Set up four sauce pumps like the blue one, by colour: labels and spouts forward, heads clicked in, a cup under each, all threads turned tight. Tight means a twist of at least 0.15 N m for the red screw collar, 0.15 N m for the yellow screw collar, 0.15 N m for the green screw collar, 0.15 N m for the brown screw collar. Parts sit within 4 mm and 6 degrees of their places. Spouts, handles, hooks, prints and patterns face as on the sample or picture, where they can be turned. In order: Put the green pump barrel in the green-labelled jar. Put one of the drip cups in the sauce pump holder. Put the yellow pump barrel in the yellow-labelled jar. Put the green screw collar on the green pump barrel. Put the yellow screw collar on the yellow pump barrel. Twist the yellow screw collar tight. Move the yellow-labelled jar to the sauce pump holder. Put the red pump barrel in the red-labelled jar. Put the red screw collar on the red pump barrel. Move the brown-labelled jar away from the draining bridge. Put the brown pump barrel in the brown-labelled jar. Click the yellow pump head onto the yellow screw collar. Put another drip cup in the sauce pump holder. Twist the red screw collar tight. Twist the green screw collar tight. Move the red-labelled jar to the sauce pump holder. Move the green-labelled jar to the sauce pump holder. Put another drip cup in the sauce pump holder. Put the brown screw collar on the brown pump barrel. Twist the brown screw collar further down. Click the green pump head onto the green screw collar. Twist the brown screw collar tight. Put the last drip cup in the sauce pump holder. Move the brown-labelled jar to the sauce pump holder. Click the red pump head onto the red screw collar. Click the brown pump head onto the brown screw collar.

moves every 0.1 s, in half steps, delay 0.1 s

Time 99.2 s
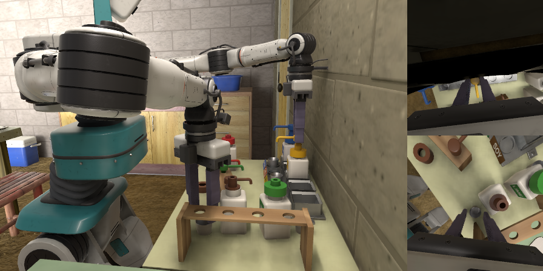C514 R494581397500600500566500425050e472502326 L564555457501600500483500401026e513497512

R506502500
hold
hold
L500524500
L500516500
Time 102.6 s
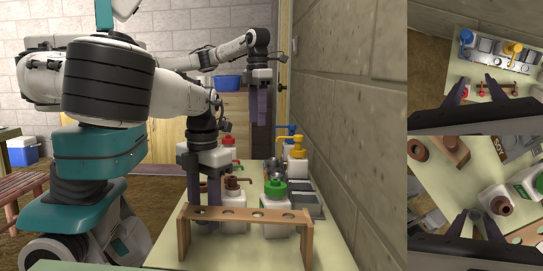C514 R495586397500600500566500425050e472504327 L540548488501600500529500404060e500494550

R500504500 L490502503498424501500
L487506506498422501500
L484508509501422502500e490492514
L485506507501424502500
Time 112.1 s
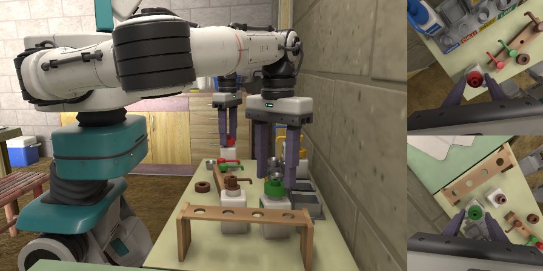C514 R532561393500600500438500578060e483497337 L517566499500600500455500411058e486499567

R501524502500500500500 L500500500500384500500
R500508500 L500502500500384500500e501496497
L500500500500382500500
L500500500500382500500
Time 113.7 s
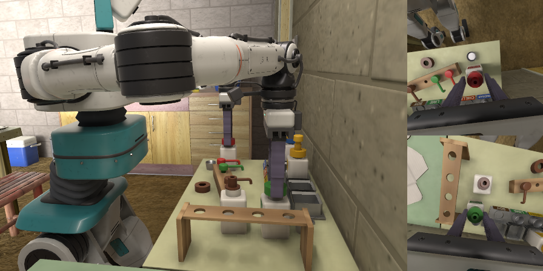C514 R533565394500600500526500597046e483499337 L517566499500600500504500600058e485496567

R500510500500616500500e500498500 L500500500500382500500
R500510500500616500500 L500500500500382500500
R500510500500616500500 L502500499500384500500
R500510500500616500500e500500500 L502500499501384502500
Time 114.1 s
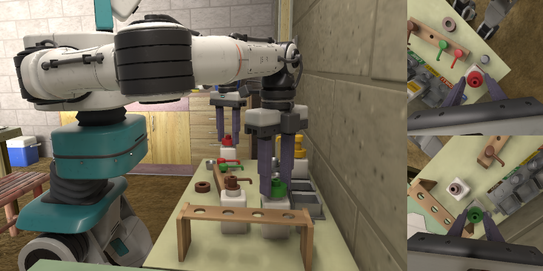C514 R533565393500600500591500541046e483499337 L517566499500600500424500566058e485496567

R500510500500618500500e500498500 L500500500501384502500
R500510500500618500500e500500500 L500500500500392500500
R500510500500616500500 L500500500500434500500
R500510500500616500500 L502502499500478500500
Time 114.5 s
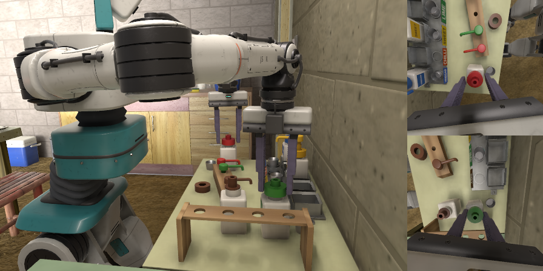C514 R533566393500600500594500465046e483498337 L517566499500600500400500496058e485496567

R500510500500616500500e500500500 L502502499
R500510500500616500500e500496500
R500510500500616500500e500498500
R500510500500616500500
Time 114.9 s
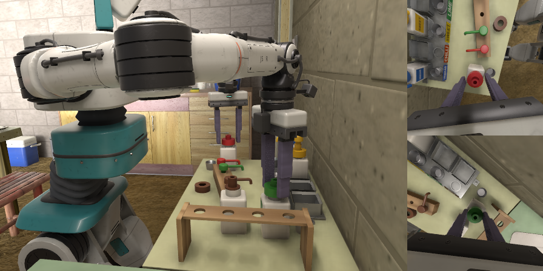C514 R532566394500600500521500402046e483498337 L517566499500600500401500486058e485496567

R500510500500616500500
R500510500500618500500e501496502
R500510500500618500500 Le500498500
R500510500500616500500
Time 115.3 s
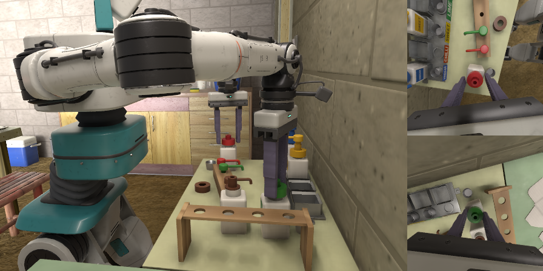C514 R533566394500600500446500416046e483497337 L517566499500600500401500486058e485496567

R500510500500616500500
R500508500500616500500
R500506500500616500500
R499504498500608500512 L500500500500500500480
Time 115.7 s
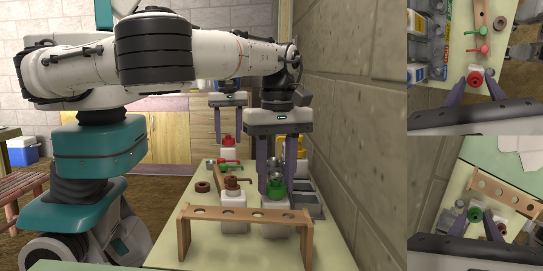C514 R533566394500600500400500500046e483497337 L517566499500600500401500486058e485495567

R499504498500568500500e497494499
R500504500500524500500
hold
hold
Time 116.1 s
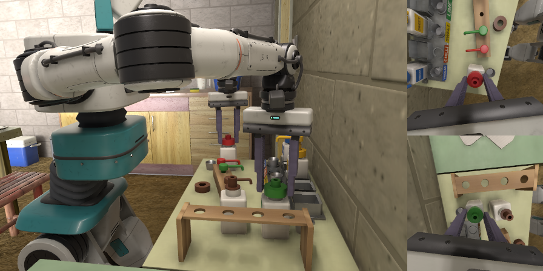C514 R533566393500600500409500541052e483496337 L517566499500600500401500486046e485496567

hold
hold
hold
R500498500500450500500 L500502500500548500500
R500498500500400500500 L500504500500598500500e500496500
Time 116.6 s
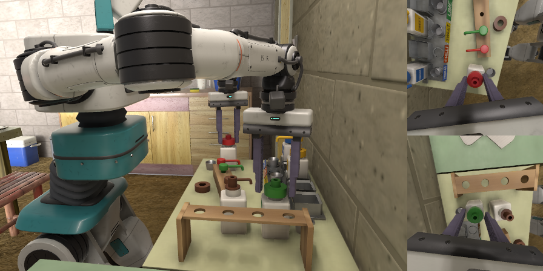C514 R533566394500600500406500535058e483496337 L517566499500600500400500492046e485496567

R499498498500386500500 L500506500500616500500
R500498500500384500500 L500508500500616500500
R500500500500384500500e500500500 L500508500500616500500
R500502500500384500500 L500508500500616500500
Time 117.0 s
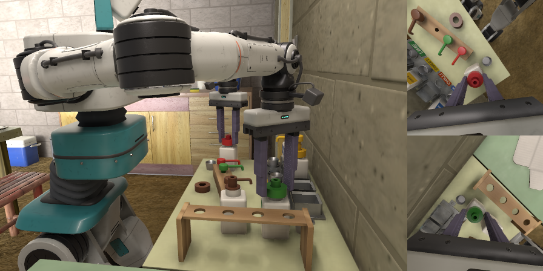C514 R532566393500600500413500451058e483497337 L517566499500600500429500571046e485496567

R500500500500384500500 L500508500500616500500
R500500500500384500500 L500508500500618500500e499502503
R502500499500384500500 L500508500500618500500e499500503
R502500499498384501500 L500508500500616500500e499502503
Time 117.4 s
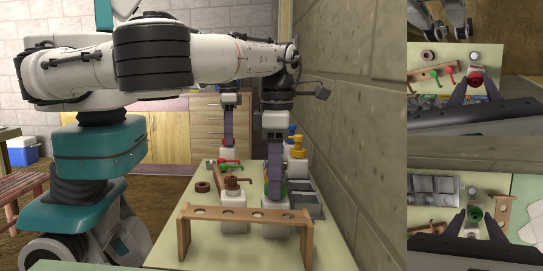C514 R532566393500600500483500401058e483498337 L517566499500600500511500599046e486497567

R501500502498382501500 L500508500500616500500e499502503
R501500502500382500500 L500508500500616500500
R500502500500384500500e500498500 L500508500500616500500
R502502499500384500500 L500508500500616500500
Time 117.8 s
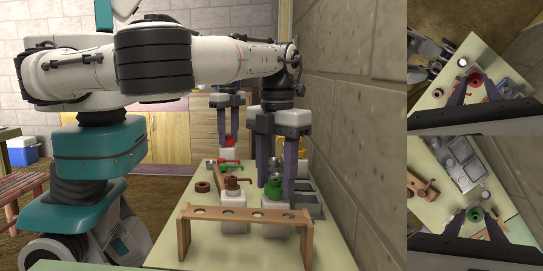C514 R532566393500600500567500426058e483499337 L517566499500600500584500554046e486497567

R503500501500384500500 L500508500498618501500
R500500500500384500500 L500508500498618501500
R500500500500384500500e500498500 L500508500500616500500e500502500
R500500500500384500500 L500508500500616500500e500500500
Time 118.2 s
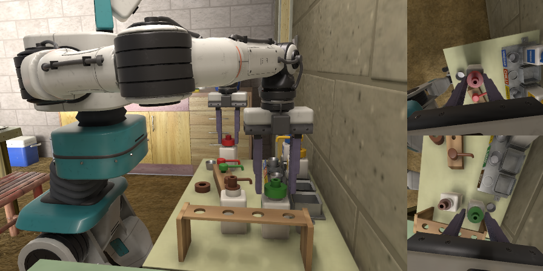C514 R532566393500600500600500505058e483500337 L517566499500600500595500468046e486498567

R503500501500384500500 L500508500500616500500e500502500
R502500499500384500500 L500508500500616500500e500504500
R502500499500384500500 L500508500500616500500e500504500
R500500500500384500500 L500508500500616500500e500504500
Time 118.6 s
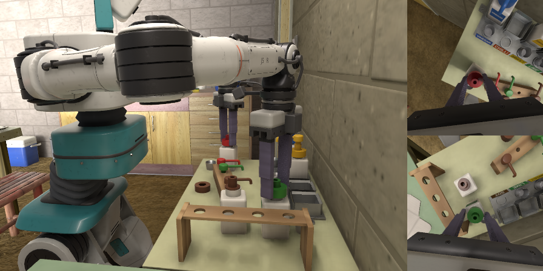C514 R532566393500600500568500574058e483499337 L517567499500600500545500411046e486498567

R501500502500382500500 L500508500500616500500e500504500
R500500500500382500500 L500508500500618500500e500504500
R502500499500384500500 L500506500500618500500e500502500
R500502500500392500480 L500504500500608500512
